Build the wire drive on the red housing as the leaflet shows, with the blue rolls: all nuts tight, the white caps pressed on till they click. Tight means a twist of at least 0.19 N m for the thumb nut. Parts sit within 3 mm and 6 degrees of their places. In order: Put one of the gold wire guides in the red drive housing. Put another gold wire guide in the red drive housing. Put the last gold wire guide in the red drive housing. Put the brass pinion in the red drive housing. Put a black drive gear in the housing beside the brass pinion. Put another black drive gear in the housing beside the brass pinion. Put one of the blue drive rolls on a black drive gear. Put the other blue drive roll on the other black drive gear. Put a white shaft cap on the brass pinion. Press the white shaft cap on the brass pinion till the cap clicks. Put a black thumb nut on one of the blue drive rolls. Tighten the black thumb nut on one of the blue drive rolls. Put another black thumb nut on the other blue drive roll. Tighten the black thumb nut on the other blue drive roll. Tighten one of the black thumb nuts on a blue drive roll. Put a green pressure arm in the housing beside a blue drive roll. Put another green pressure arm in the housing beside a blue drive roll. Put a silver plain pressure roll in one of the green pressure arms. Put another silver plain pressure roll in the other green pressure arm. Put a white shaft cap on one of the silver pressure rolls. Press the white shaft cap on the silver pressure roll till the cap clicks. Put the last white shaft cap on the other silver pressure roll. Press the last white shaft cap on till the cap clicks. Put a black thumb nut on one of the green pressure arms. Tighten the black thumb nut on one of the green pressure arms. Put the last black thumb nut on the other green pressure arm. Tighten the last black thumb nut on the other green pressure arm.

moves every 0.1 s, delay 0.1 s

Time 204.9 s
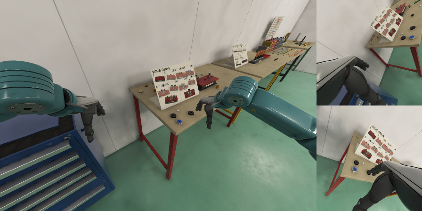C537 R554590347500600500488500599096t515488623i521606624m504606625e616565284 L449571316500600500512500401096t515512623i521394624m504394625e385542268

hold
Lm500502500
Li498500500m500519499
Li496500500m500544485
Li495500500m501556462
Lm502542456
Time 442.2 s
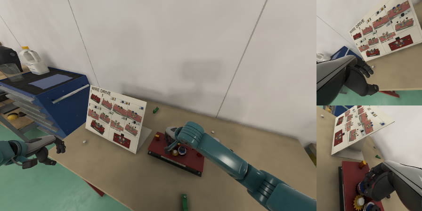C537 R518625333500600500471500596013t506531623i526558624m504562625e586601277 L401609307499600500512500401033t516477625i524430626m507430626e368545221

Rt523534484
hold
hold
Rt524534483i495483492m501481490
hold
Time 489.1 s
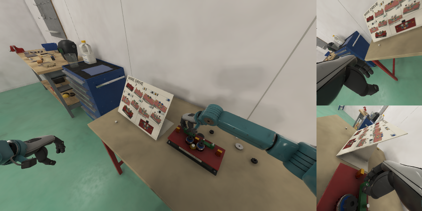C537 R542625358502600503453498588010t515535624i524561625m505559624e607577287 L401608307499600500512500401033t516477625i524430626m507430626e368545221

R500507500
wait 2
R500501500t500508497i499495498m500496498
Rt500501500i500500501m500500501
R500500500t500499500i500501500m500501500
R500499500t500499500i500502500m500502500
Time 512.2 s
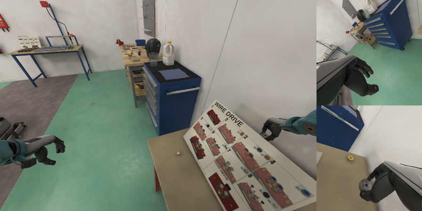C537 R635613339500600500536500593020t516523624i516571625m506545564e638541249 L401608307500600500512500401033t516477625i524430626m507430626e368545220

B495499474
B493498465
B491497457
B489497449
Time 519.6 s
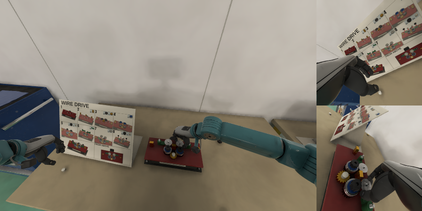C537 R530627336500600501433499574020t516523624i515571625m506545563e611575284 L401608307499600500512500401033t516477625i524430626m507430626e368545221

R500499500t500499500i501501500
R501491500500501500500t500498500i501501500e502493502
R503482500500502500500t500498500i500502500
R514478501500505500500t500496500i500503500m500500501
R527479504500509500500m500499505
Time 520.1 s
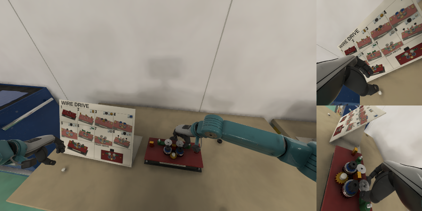C537 R531624336500600501434499575023t516521624i516573625m506545563e612573285 L401608307499600500512500401033t516477625i524430626m507430626e368545221

R538485514500513500500m500498507
R543493524500516500500m500498508
R541500532500518500500m500500506
R536503535500519500500t499500500m500501504
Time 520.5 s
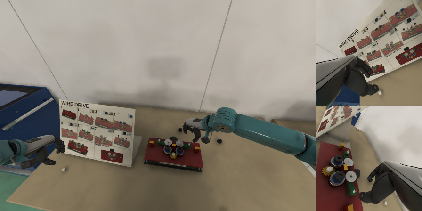C537 R545618342500600501448499585027t516517624i516576625m506543569e618568281 L401608307500600500512500401033t516477625i524430626m507430626e368545221

R532505536500520500500
R530506537500520500500m500500502
R528507538500519500500m500500501
R527509539500519499500e486503515
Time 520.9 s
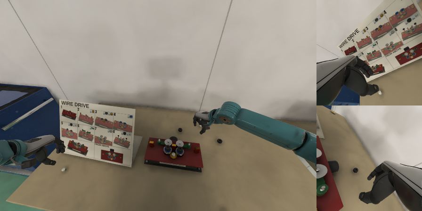C537 R559619357499600500473500596027t515517624i516576625m506544574e617569282 L401608307499600500512500401033t516477625i524430626m507430626e368545221

R526512542500519499500
R526515544501519499500
R523520541501516500500
R518525534501513500500
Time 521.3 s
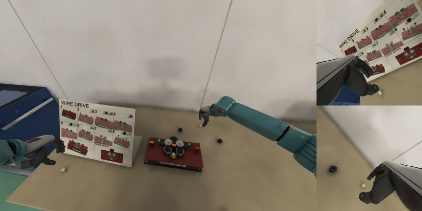C537 R570624374500600499501501600027t515517624i516576625m506544574e610570289 L401608307499600500512500401033t516477625i524430626m507430626e368545221

R511524521501508499500
R504520509
R500513502501501499500
hold
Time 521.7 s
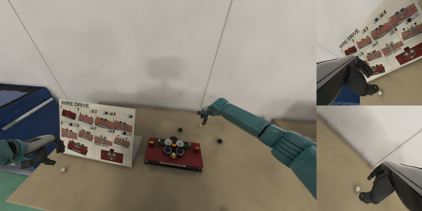C537 R575633384500600500513500599027t515517624i516576625m506544574e601574293 L401608307499600500512500401033t516477625i524430626m507430626e368545221

hold
hold
hold
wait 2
R500504501t500505500i499495500
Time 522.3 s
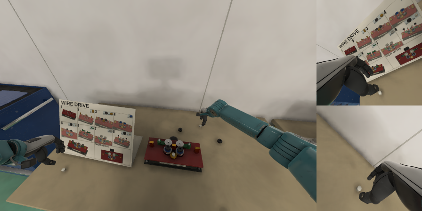C537 R575635384500600500514500599027t515517624i516576625m506544574e600575293 L401608307499600500512500401033t516477625i524430626m507430626e368545221

R500508502i499490500
R500513502500500501500i500495500
R500515501t500504500i500495500
R500516501t500504500
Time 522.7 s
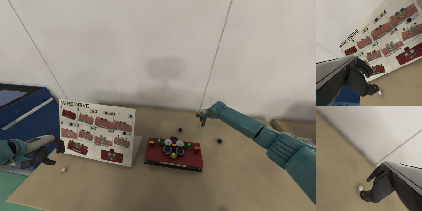C537 R575639385499600500514500599019t515522624i515569625m506544574e599576294 L401608307499600500512500401033t516477625i524430626m507430626e368545221

R500515500t500504500
R500513500t500499500
R500509500t501505499i501493499m500500499
R500505500t500502500i500499500m500500501
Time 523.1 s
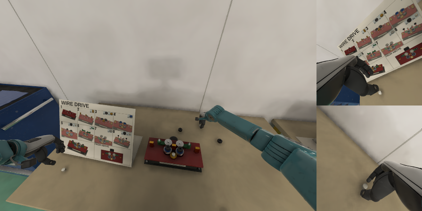C537 R575644385499600500514500599016t515525624i515567625m506544574e596578294 L401608307499600500512500401033t516477625i524430626m507430626e368545221

Rt500505499i500496499m500500499
Rt500500501i500503500m500500501
Ri500502500
hold
Rt500504500i500497501
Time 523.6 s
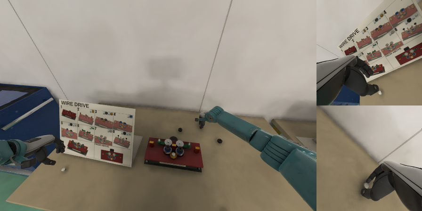C537 R575645385499600500514500599012t515528624i516565625m506543574e596579294 L401608307499600500512500401033t516477625i524430626m507430626e368545221

Rt500506500
Rt500506500i500495500
Rt500505500i501493500
Rt500505500i501493500
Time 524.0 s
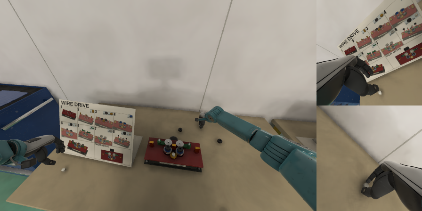C537 R575645385499600500514500599006t515532625i516563626m506543575e596579294 L401608307499600500512500401033t516477625i524430626m507430626e368545221

Rt500503499i500497499
Rt500507497i500494497m500500498
Rt501509497i501492497m500500497
R500495500
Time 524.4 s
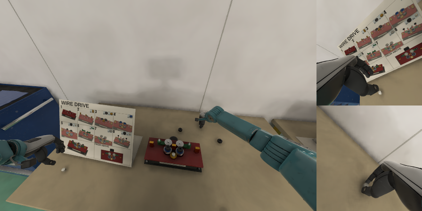C537 R575645385499600500514500599004t515533625i516560626m506544574e596578294 L401608307499600500512500401033t516477625i524430626m507430626e368545221

R500486499500499500500t500509498i501491498m500500497
R496474495500497500500i501491497m500500497
R489466488500493500500m500500497e522485494
R480464479500489500500
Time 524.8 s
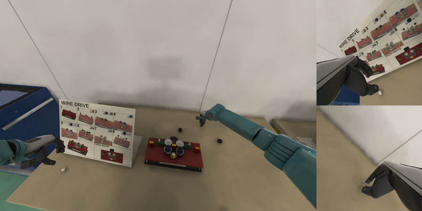C537 R574640384500600500512500599003t515534625i515560626m506544571e599577293 L401608307500600500512500401033t516477625i524430626m507430626e368545221

R472468470499486500500t501509497m500500497
R467474464499484500500
R464479462499483500500
R463483461499482501500i501492498m500500497
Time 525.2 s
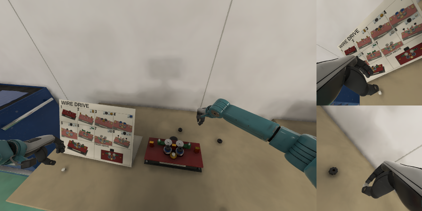C537 R564626373500600501494499600003t515534625i516560625m507544567e609572289 L401608307500600500512500401033t516477625i524430626m507430626e368545221

R462486461499482501500
R462488460499482501500
R462490459499482500500m500501498
R463492460499483500500
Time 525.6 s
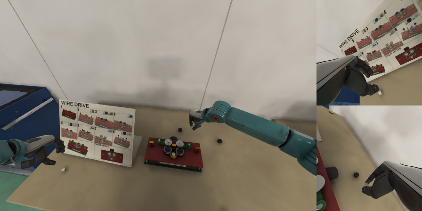C537 R549620356499600501469499595003t515534624i515560626m507544565e613571286 L401608307500600500512500401033t516477625i524430626m507430626e368545221

R463494461499485500500e498500502
R467497466499489501500e496501503
R475501474500493501500
R485506484499496500500
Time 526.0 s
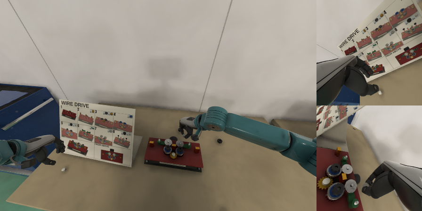C537 R534617341499600500450499586003t515534624i515560626m507545563e612571286 L401608307499600500512500401033t516477625i524430626m507430626e368545221

R493511493499498500500
R498510498
R500506500
hold
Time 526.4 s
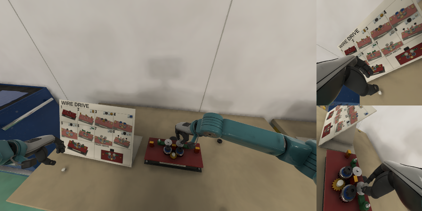C537 R530621336499600500446500584003t515534624i515560626m507545563e611573286 L401608307499600500512500401033t516477625i524430626m507430626e368545221

hold
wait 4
R500503500501500499500
R499505500
R499505500
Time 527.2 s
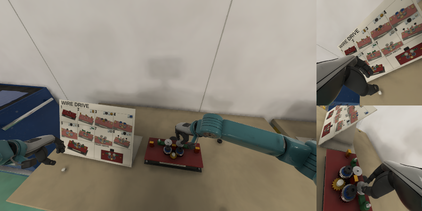C537 R530621336500600500447500585003t515534624i515560626m507545563e611574286 L401608307499600500512500401033t516477625i524430626m507430626e368545221

R500505500500500499500
R500506500
R500506500
hold
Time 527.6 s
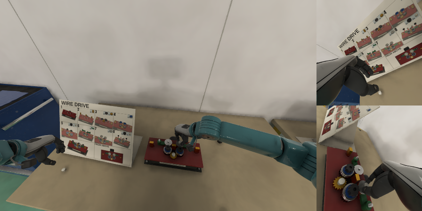C537 R530624336501600500447500584003t515534624i515560626m507545563e610575286 L401608307499600500512500401033t516477625i524430626m507430626e368545221

hold
R500501500
hold
hold
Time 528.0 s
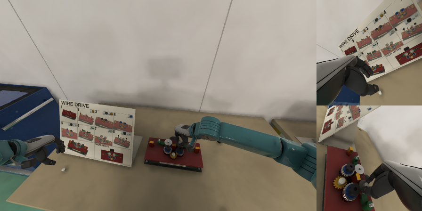C537 R530624336501600500446500584003t515534624i515560626m507545563e610575286 L401608307499600500512500401033t516477625i524430626m507430626e368545221

Rt501504499i501495499
R500500500t500499500i500499500
Ri500501500
Rt500498500i500502500
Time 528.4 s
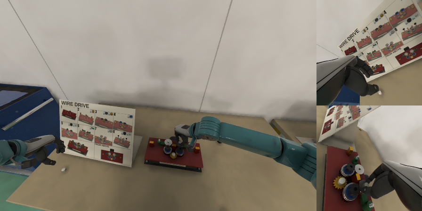C537 R530624336501600500446500584005t515533624i515561626m507545563e610575286 L401608307499600500512500401033t516477625i524430626m507430626e368545221

Rt500498500i500502500
R500500500t500497500i500503500
Rt500496500i499505500m500498503
R500498500t500497500i500504499m500499504
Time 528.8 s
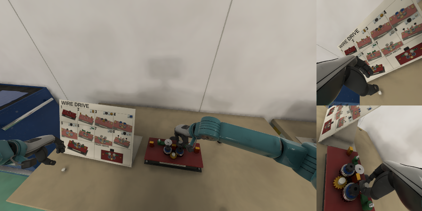C537 R530624336501600500446500584009t515530624i516563626m507545563e610575285 L401608307499600500512500401033t516477625i524430626m507430626e368545221

R500495500i500502499m500499508
R500492501
R499492501500500501500
R499493501m499500502
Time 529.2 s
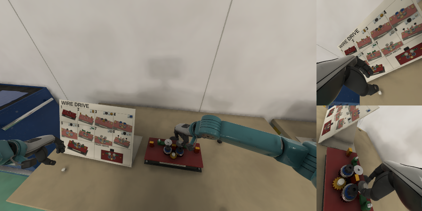C537 R530622336501600500446500584012t515528624i515566625m507543571e610575286 L401608307499600500512500401033t516477625i524430626m507430626e368545221

R500496501m499500502
Rm500500502
Rm500500502
R500500500
hold
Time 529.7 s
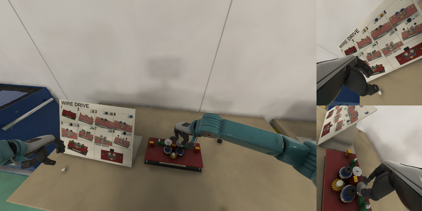C537 R530621337500600500446500584012t515528624i515567625m506543574e610574286 L401608307499600500512500401033t516477625i524430626m507430626e368545221

Rt500505500i500496500
hold
Rt500505500i500496500
Rt500504500i500496500
Rt500504500i500496500
Rt500504500i500496500
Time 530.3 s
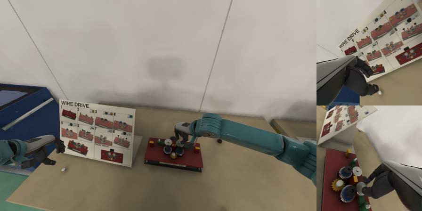C537 R530621337500600500446500584004t515533624i516562625m506543574e610574286 L401608307499600500512500401033t516477625i524430626m507430626e368545221

Rt500504500i501495500
Rt500504500i501495500
Rt500504500i501495500
Rt500505500i500495500
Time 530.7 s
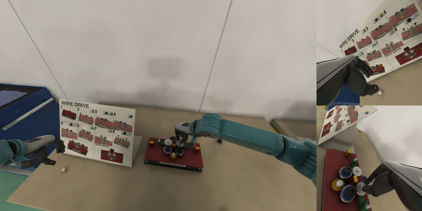C537 R530621337500600500446500584000t515538625i516557626m506543574e610574286 L401608307499600500512500401033t516477625i524430626m507430626e368545221

R500501500i500495500
R500503500t500504499i500495499
R500504500t501509497i502491497m500500497
R500505500t500506498i501495498
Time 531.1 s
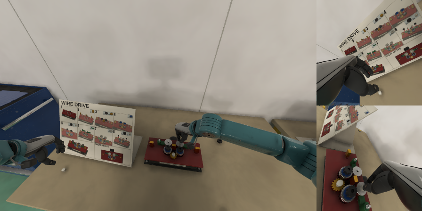C537 R530621337500600500446500584000t515541625i516553626m506543574e610574286 L401608307499600500512500401033t516477625i524430626m507430626e368545221

R500506500t500505499m500500497
R500507500t501511497i501493497m500500497
R501508500
Rt501512497m500500498
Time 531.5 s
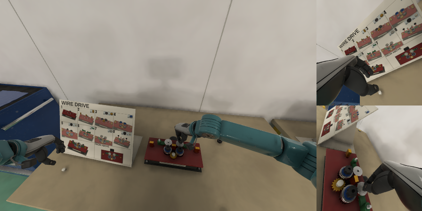C537 R530622337500600501446499584000t515539625i517550625m506543570e610575286 L401608307499600500512500401033t516477625i524430626m507430626e368545221

R501509500m500501498
hold
hold
Rt501514496i501492497
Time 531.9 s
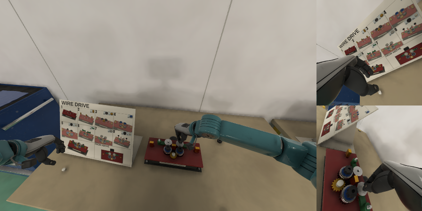C537 R530622337500600501446499584000t514540626i517549625m506544568e610575286 L401608307500600500512500401033t516477625i524430626m507430626e368545221

Rt501515496i501491497m500500498
R501508500
R502506500t502509497i501496498m500499500
R502503500t501496499i499510501m500499505
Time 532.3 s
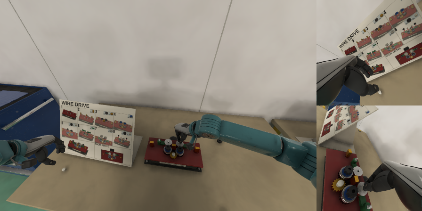C537 R530622337500600501446499584000t514541626i517550625m506544566e610575286 L401608307500600500512500401033t516477625i524430626m507430626e368545221

R501502500t501489499i498513500m500500506
R501501500t500485499i498517501m500500506
Rt500484499i498514499m500500504
R500499500t500491499i500506499m500500502
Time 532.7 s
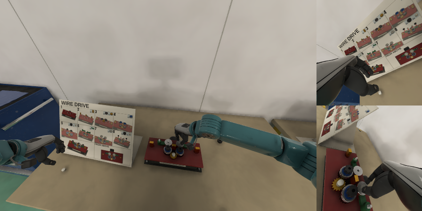C537 R530622337500600500447500584008t515531625i515563626m506544573e610575286 L401608307499600500512500401033t516477625i524430626m507430626e368545221

R500498500t500498500m500500501
hold
R500502500t500502501
R501505499
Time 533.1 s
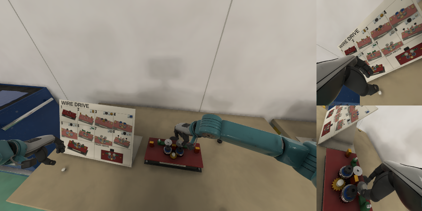C537 R530622337500600500446500584014t515526624i515566625m506544574e610574286 L401608307499600500512500401033t516477625i524430626m507430626e368545221

R501507499t500501500
R500506500
R499505500
hold
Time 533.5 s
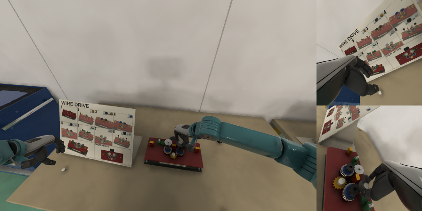C537 R530624336500600500446500584013t515527624i516566625m506544574e610575285 L401608307499600500512500401033t516477625i524430626m507430626e368545221

R500501500
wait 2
Rt500505500i500496500
hold
Rt500505500i500496500
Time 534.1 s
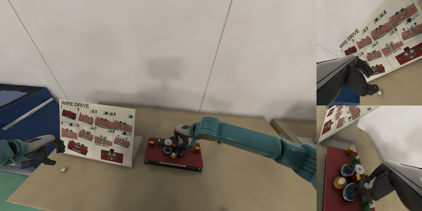C537 R530625336500600500446500584010t515529624i516565625m506544574e610576285 L401608307499600500512500401033t516477625i524430626m507430626e368545221

Rt500505500i500495500
Rt500505500
Rt500500499i500495500
Rt500503499i500497499
Rt501507498i501494498m500500497
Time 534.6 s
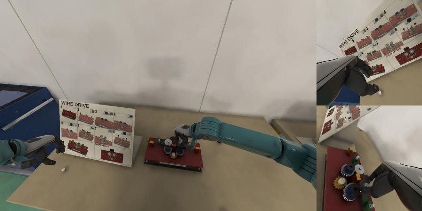C537 R530625336500600500446500584005t515532625i515560626m506544574e610576285 L401608307499600500512500401033t516477625i524430626m507430626e368545221

Rt501509497i501494497
R500499500t501510498i501493498m500500497
R500498500m500500497
R500497500t500508498m500500497
R500497500m500500497
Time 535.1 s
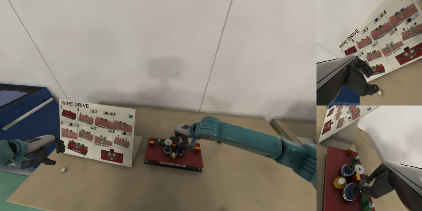C537 R530624336500600500446500584003t515534625i516560626m506544570e610576285 L401608307499600500512500401033t516477625i524430626m507430626e368545221

hold
Rt501508498m500500497
hold
hold
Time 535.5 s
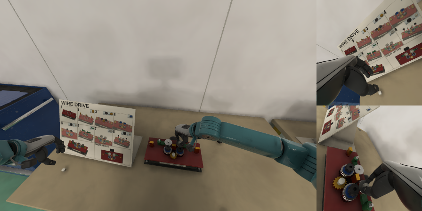C537 R530624336500600500446500584003t515534624i516560626m506544567e610575285 L401608307499600500512500401033t516477625i524430626m507430626e368545221

Rm500500497 Li500498501m500501499
Lt499508501i498490502m499509495
Lt499520501i496477501m498522478
Rm500501498 Lt500530499i493471498m499526459
Lt500528497i494475496m502517460
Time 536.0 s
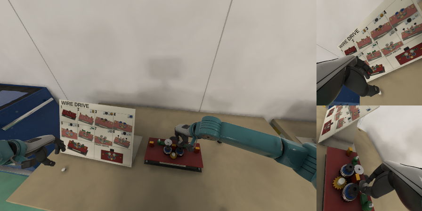C537 R530624336500600500446500584003t515534625i516560626m507544564e610575285 L401608307499600500512500401040t515485626i522419628m505440618e368545221

Li495486497
Lm500500488
Lm500499494
hold
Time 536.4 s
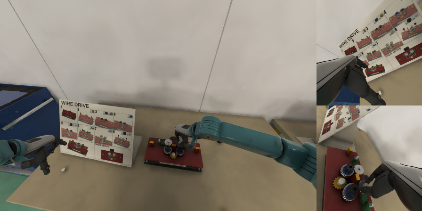C537 R530624336500600500446500584004t515534625i516560626m507545562e610575285 L401608307499600500512500401071t515512623i516395624m506457578e368545221

Rt501504499i501496499 L496502501t500495501i499505501
Rt500499500i500499500 L490505502t501489501i500510501
Ri500501500 L482512503500501500500t500487501i500512501
Rt500499500i500502500 L475519504500503500500t500487500i500508499
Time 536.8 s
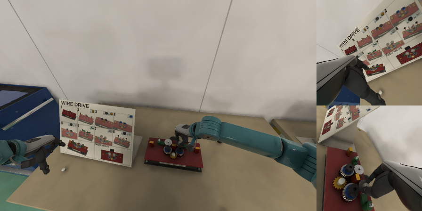C537 R530624336500600500446500584005t515533625i516560626m507545562e610575285 L399609308499600500512500401063t515507624i515402626m506456574e368545220

R500494500t500498500i500503500 L473527505500504500500t500487500i500509499
R501486500t500497500 L475535505500504500500t500487500i500511500
R508479499500502500500m500500502 L482540503500504500500t500487500i500513500
R521476497500505500500m500499505 L489540501501503500500t500488500i500512500
